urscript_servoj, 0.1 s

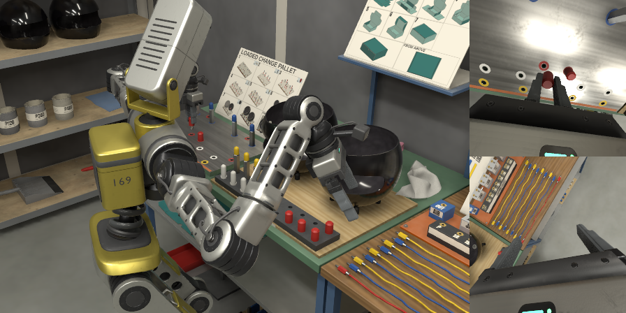R joints 158 90 -111 113 -95 115 -134, 338 -475 365, 43 -25 -87, -50 -86 0, 110. L joints 99 99 -102 82 90 -86 0, 293 620 91, 0 -1 -100, 29 -96 1, 21. Torso joints 354. Base. Camera -184 -1278 954, 29 84 -47, 94 -33 -2
servoj([2.7601, 1.5625, -1.9293, 1.9733, -1.6664, 2.0040, -2.3324]) # right
rq_move(0) # right
servoj([1.7248, 1.7280, -1.7883, 1.4309, 1.5626, -1.5028, 0.0013]) # left
rq_move(205) # left
set_torso([0.354])
set_base([0.000, 0.000, 0.0000])

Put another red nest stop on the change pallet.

servoj([1.6948, 1.7133, -1.8250, 1.3853, 1.5793, -1.4331, -0.0327]) # left
rq_move(254) # left
set_base([0.000, 0.000, -0.0005])
